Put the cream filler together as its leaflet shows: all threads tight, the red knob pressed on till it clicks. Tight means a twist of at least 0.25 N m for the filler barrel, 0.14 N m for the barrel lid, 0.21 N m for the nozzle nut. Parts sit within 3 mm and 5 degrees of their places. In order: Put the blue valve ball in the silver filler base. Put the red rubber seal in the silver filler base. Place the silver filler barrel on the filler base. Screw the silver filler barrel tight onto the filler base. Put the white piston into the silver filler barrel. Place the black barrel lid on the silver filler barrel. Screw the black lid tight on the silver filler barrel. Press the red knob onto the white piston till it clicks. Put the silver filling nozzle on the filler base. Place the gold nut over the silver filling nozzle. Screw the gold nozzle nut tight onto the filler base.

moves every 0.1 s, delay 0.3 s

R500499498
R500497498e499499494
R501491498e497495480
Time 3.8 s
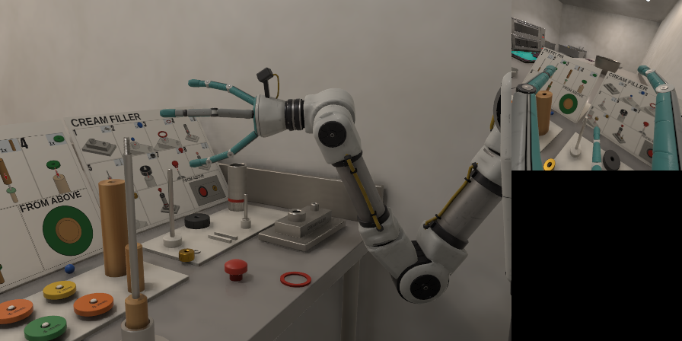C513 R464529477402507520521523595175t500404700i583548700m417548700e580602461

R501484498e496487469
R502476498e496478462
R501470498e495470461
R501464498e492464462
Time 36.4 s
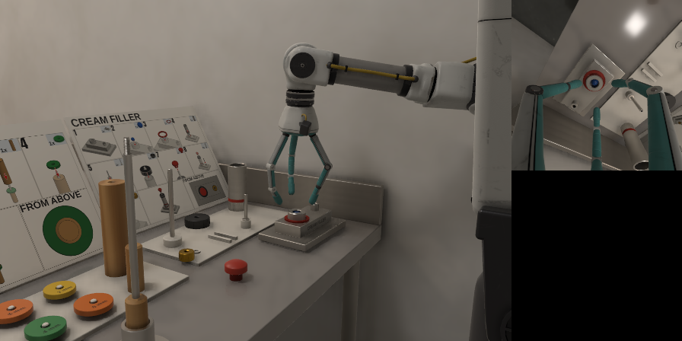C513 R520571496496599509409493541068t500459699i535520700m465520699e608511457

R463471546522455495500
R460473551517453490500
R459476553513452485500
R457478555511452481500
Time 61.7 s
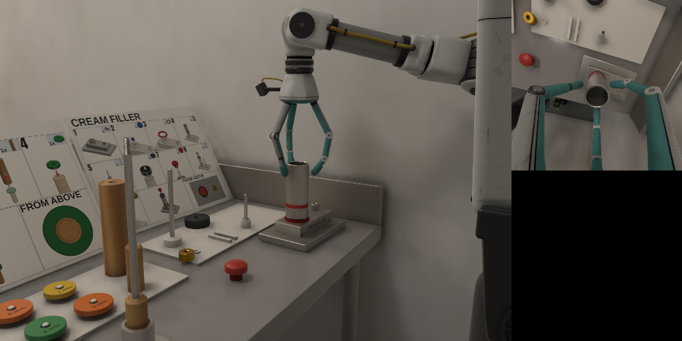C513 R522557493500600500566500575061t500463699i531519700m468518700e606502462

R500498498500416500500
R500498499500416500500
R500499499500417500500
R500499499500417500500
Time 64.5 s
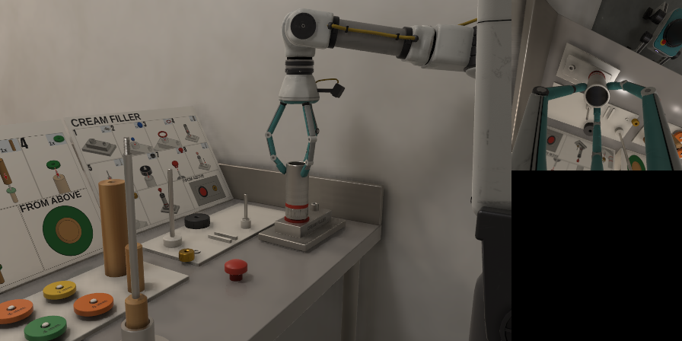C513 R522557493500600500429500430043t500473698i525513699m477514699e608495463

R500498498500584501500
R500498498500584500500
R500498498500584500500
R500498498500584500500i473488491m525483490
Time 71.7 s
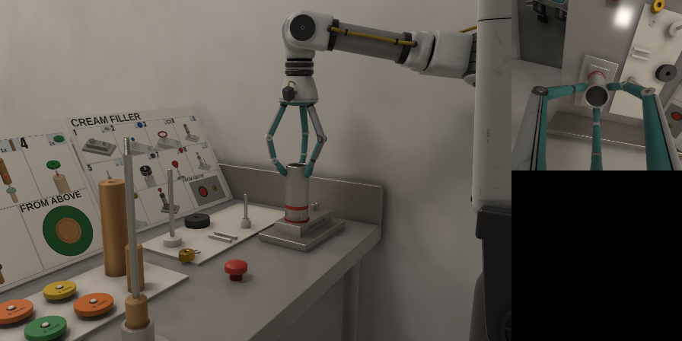C513 R522558493500600500436500577043t500472698i523514698m476513699e607498463

R500498498500520500500
R500498498501523500500m526482490
R500498498501523500500
R500498498500524500500
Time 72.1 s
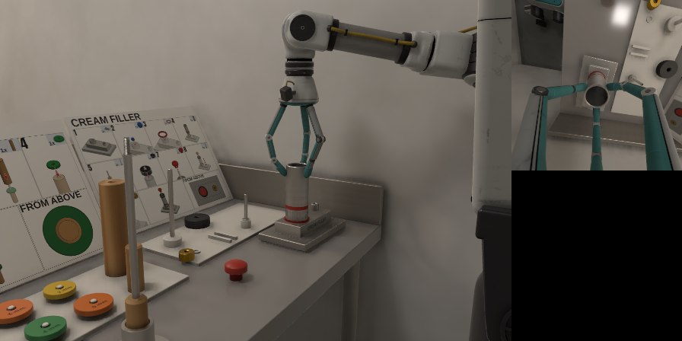C513 R522558493500600500442500582043t500472698i523514698m476513699e607498462

R500498499500524500500
R500498499500524500500
R500498498500524500500
R501498498500524500500
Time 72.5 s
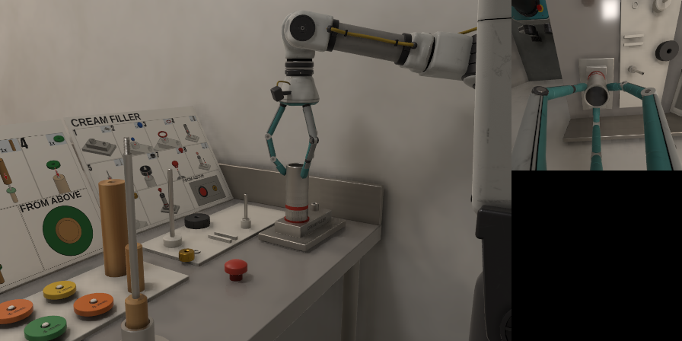C513 R522558493500600500467500594043t500472698i523514698m475513699e607499462

R501498498500523501500
R500498498500523500500
R500498498501523500500e502498500
R500498498500524500500
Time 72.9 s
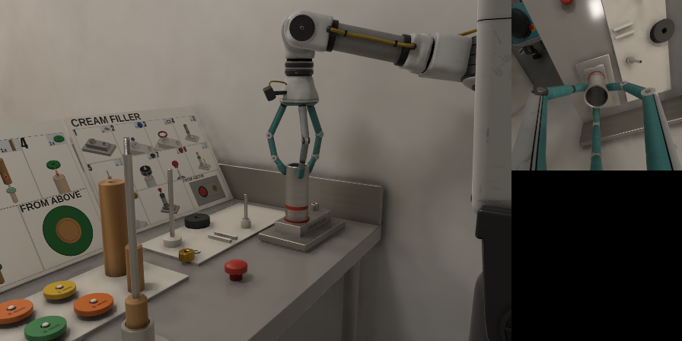C513 R522558493500600500489500599043t500472698i523515698m475513699e607500462

R500498498500524500500
R500498498500524500500
R500499498500524500500
R500499498501524500500
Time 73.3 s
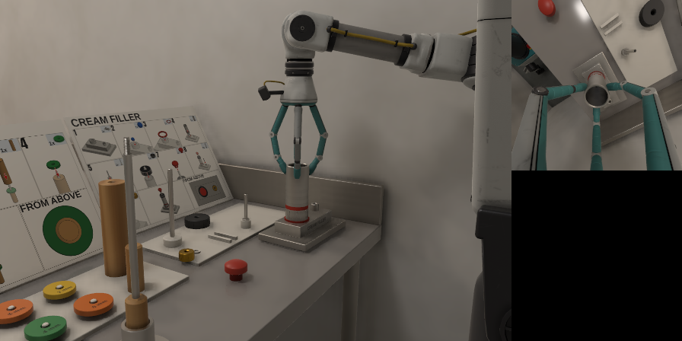C513 R522558493500600500514500599042t500472698i524514698m476514699e607500462

R500498498501524500500t500518496i472491491m524480490
R499498499500524500500i470492491m522478490
R499499499500520500500i468494490m520476490
R499499499500516500500i468496491m520474490
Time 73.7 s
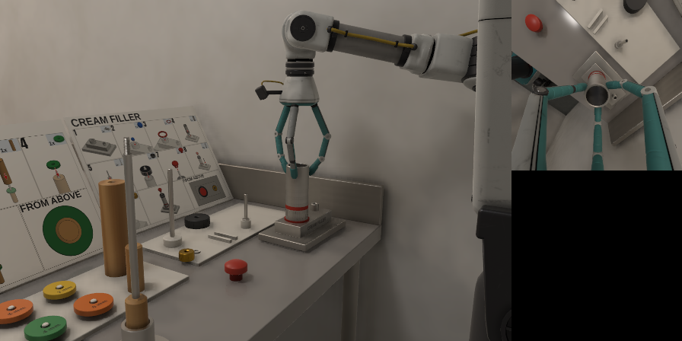C513 R522558493500600500538500592042t500472698i526511698m479516699e607500462

R500498498500499500500i468498491m519473490
Ri467499491m519471490
R500498499500495500500i467500491m518470489
hold
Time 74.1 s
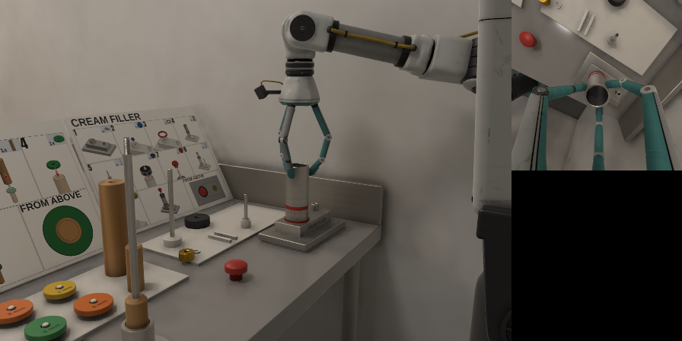C513 R522558493500600500555500584043t500472698i527509698m480518698e607501462

Ri467500490m518470489
Rt500516496i473494492m520477491
Rt500507498i487499497m509489497
Rt500499500i500501500m500500501
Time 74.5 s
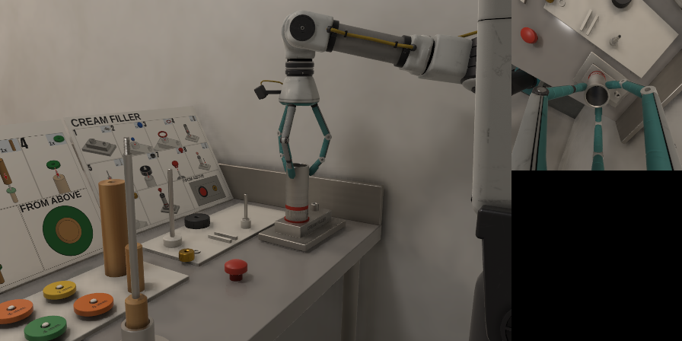C513 R522558493500600500549500587043t500472698i526511698m479517699e607501462

Ri501501500m499500500
Rt500499500i501502500m498500500
R500499498t500498500i501502500m498500499
Rt500496500i502502500m497501500
Rt500492500i505505500m492502500
Rt500494501i504505501m492501501
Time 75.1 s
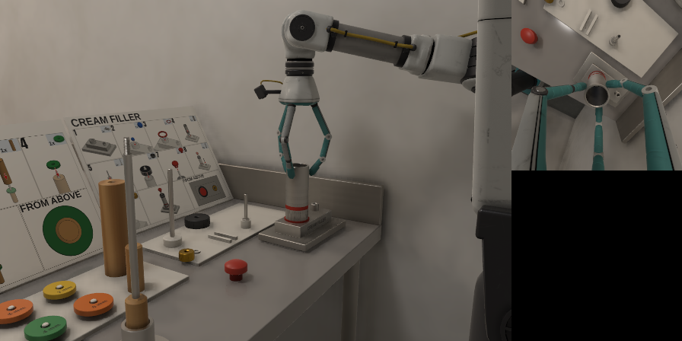C513 R522558493500600500550500586047t500470698i528511699m477519699e607501462

Ri503505501
Rm497499501
R501495499m498499500
R501489498
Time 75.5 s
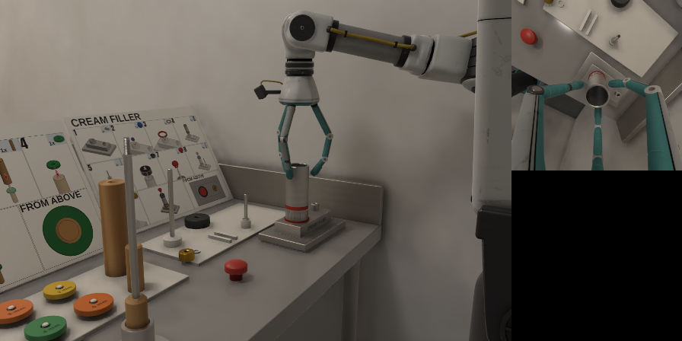C513 R522558493500600500551500586060t500463699i532516699m470520699e607501462

R498479498502499501500
R494469496504497502500
R482465493509491504500t500499500
R470466488516484507500t500501500i499500500m501500500
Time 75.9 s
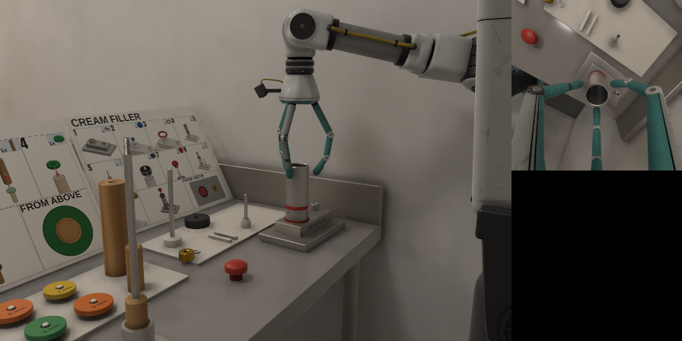C513 R522557493501600500551500586063t500462699i533519700m467519700e607500462

R456472484521477510500t500507500i494497500m506497500
R447478481524472511500t500512500i489494500m511494500
R441484481523469510500t500512500i489494500m511494500
R436488481521467507500t500511500i490494500m510494500
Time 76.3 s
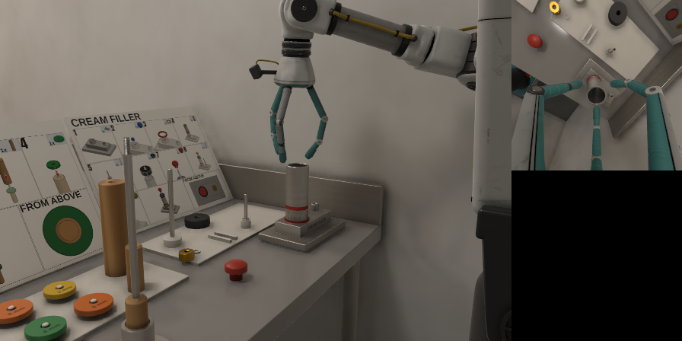C513 R514546492493599513539490592060t500464699i532518700m468518700e605500463

R432491482516466503500t500505499i494496498m506496498
R430494483510466497500t500501500i499500500m501499500
R428496485502466491500t500503499i496498499m504498499
R427498486495466485500t500511497i487493496m513493496
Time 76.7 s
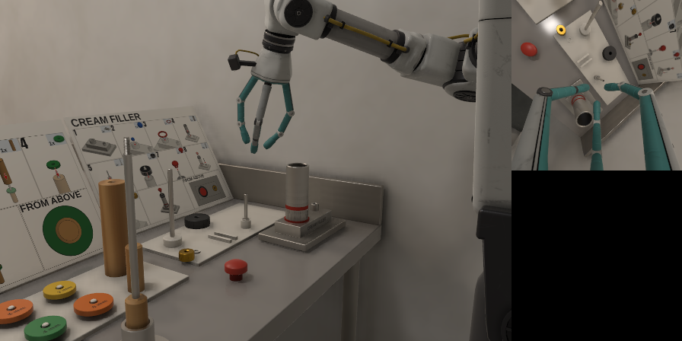C513 R497542488479593529512473595032t500478699i519511700m480511700e599503463

R430500487490467481500t500501500i500500501m501500500e410482500
R434501488487469479500e410466498
R445501490486474480500t500494502m493504503e420459495
R456502492487479483500e432459492
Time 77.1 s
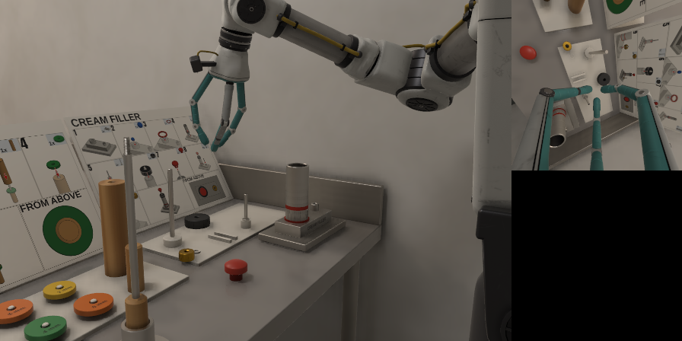C513 R471542483480596520470474592013t500486697i510506697m490506697e570507463

R470503494490485488500e451468492
R482503496494491493500e470476495
R491502498497495497500
hold
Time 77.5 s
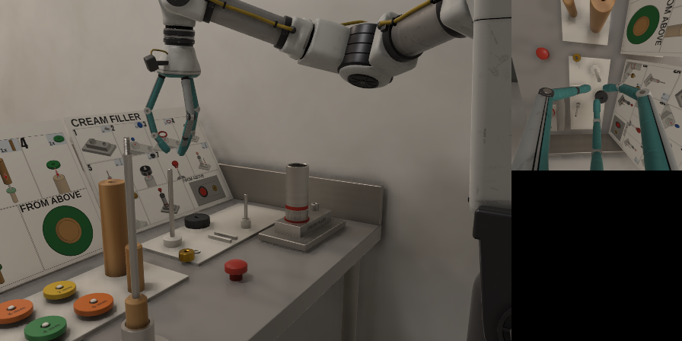C513 R458543480496600504446494584028t500480699i518510700m483510700e551497462

hold
R500499498
hold
hold
